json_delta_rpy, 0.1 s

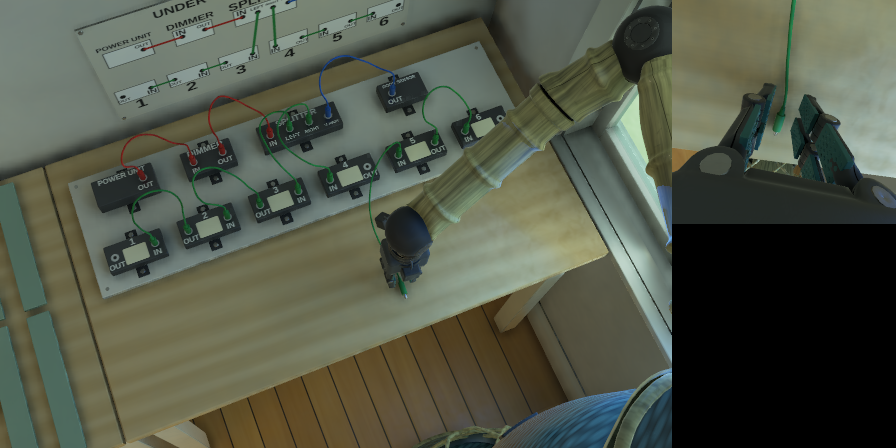R 560 -76 41, 0 0 -100, -28 -96 0, 31. Camera 224 287 1571, 30 -19 -94, -53 -85 0

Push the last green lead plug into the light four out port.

{"arm": {"position": {"x": -0.2, "y": -0.1, "z": -4.3}, "grip": 0.18}}
